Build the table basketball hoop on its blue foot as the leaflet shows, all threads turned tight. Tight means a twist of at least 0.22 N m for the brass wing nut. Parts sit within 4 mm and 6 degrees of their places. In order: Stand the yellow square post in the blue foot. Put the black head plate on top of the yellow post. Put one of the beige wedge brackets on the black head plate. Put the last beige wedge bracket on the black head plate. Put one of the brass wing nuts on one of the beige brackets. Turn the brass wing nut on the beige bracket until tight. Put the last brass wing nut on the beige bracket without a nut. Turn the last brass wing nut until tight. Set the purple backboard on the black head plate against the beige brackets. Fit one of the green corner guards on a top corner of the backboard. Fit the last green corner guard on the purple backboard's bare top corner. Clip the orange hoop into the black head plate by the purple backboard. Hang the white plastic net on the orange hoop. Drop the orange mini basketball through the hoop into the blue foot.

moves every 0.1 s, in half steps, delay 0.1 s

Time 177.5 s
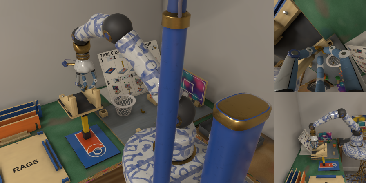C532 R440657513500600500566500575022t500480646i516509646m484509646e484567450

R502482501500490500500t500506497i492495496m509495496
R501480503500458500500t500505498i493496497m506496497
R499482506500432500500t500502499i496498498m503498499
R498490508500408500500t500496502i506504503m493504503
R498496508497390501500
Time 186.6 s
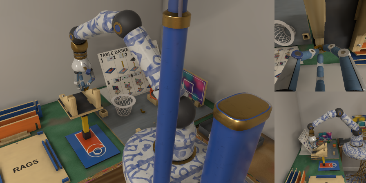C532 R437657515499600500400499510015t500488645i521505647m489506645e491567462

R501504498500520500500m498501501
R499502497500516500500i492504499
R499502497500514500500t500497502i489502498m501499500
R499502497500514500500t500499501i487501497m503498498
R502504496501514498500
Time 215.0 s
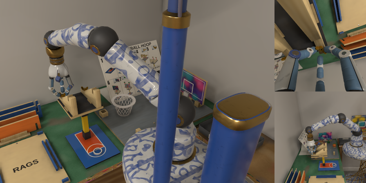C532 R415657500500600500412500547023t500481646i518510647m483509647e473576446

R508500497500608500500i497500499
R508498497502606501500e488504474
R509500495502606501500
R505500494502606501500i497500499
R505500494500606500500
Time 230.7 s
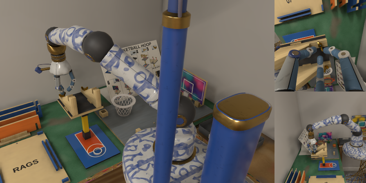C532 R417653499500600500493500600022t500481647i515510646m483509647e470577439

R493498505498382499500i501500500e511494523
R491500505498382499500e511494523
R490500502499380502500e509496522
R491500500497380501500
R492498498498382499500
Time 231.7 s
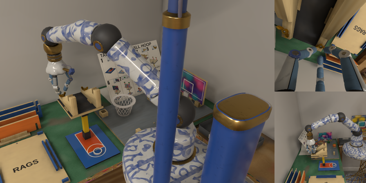C532 R413653499500600500425500434022t500481647i516510646m483509647e476574450

R499500493500416500500
R502500496500448500500
R501500498500476500500
hold
R500498500500500500500
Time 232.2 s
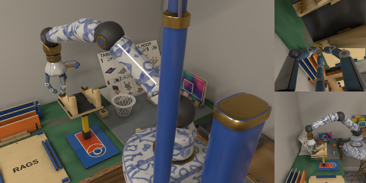C532 R413653497500600500471500404022t500481647i516510646m483509647e478573452

hold
R501502498
R501510498500504500500
R498518499500510500500
R497520501500528500500
R498516504500550500500
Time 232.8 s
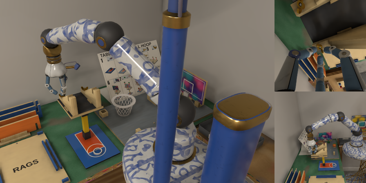C532 R413656497500600500465500406022t500481647i516510646m483509647e477574452

R502508505500576500500
R503502508502596501500e486506484
R505500509502604501500
R505500507502606501500
R506500505500608500500
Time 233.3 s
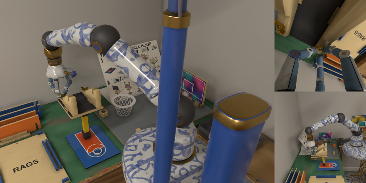C532 R413657499500600500409500459023t500481647i517510646m483509647e474576448

R507500504500608500500i499499500
R508500502502606501500e488506479
R510500503502606501500t500501500i498499500e487506476
R509500500500606500500
R510500498500606500500
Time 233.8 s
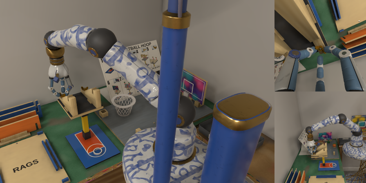C532 R415657500500600500416500555023t500481646i518510647m483509647e471577443

R509500495502606501500i497499499
R507500495502606501500
R505500494500606500500t500499500i496499499e486510475
R505500494500606500500
R504498493501608498500i496499498
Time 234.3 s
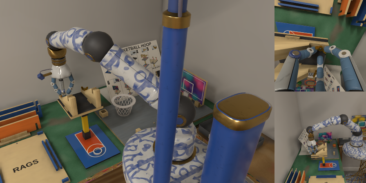C532 R417657499500600500500500600023t500481647i518510647m483509647e468578437

R502498492501604498500
R499500493502582501500
R500498496502556501500i497499499
R501490498500522500500
R502484501500490500500
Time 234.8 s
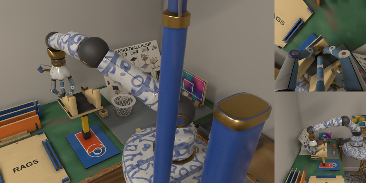C532 R417657497500600500567500574022t500481647i516509647m483509647e467580434

R501480503500458500500e506492505
R502480505500432500500t500501500e508492511
R498488508498408499500i501500500
R497496510498390499500i502501501
R496500509500384500500
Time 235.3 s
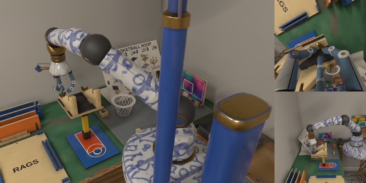C532 R417653498500600500516500599021t500481647i515509646m483509647e469577438

R495500506500382500500
R493500505498380499500e509496522
R491500505498380499500e507498521
R490500502498382499500e508498520
R492498498498382499500e510496521
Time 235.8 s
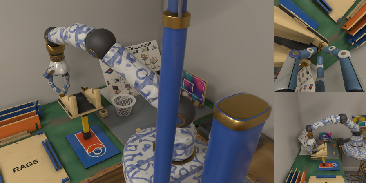C532 R415653500500600500419500558022t500481647i516509647m483509647e472576444

R492498498498380499500e511496519
R493500496497380501500e509496518
R494500495497382501500
R495500493500382500500
R495500491500382500500
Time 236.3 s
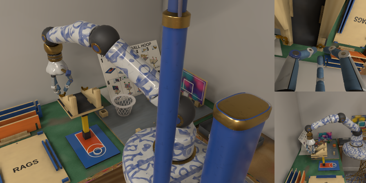C532 R413653499500600499412500453022t500481647i516509647m483509647e475574449

R498500490500386500500
R499500493498414499500
R500498496498448499500
R501500498500476500500
hold
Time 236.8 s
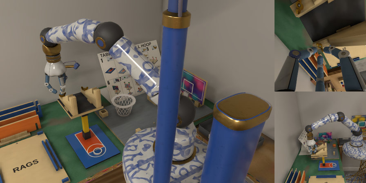C532 R413653497500600500470500405022t500481647i516509647m483509647e477573452

hold
hold
R500508500500504500500
R502516501500512500500
R501520503500530500500
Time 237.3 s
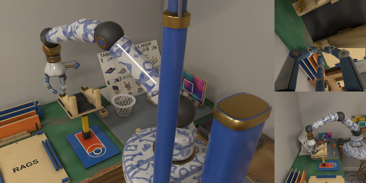C532 R413654497500600500469500405022t500481647i516509647m483509647e477574452

R500516504500550500500e487510489
R501508507500574500500
R501502507502596501500
R503500508502604501500t500499500
R505500507502606501500
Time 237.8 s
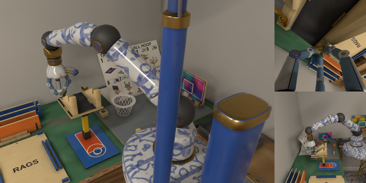C532 R413657499500600500418500443022t500482646i517509647m483509647e474576449

R506500505500606500500
R509500504500606500500i499500499e487506480
R510500503502606501500
R508500502502608501500
R509498500500608500500i498500499
